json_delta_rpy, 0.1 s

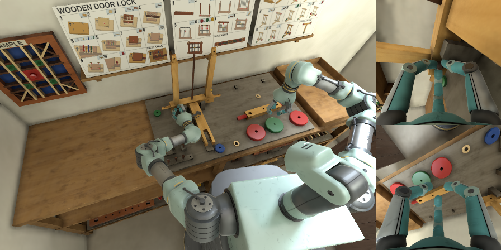R 475 -231 1067, 1 0 -100, 72 70 0, 28, tips 0 -22 147, 19 11 146, -19 11 146. L 689 221 893, 95 23 -22, 1 -71 -71, 9, tips 0 15 145, 9 -6 143, -11 -6 144. Base. Camera -31 278 1780, 55 -9 -83, -14 -99 2

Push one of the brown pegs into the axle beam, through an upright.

{"left": {"position": {"x": 1.4, "y": 0.2, "z": 0.0}, "grip": 0.00, "thumb": {"thumb_x": 0.0, "thumb_y": 3.0, "thumb_z": 2.0}, "index": {"index_x": 1.0, "index_y": -1.0, "index_z": 1.0}, "middle": {"middle_x": -3.0, "middle_y": -1.0, "middle_z": 2.0}}}
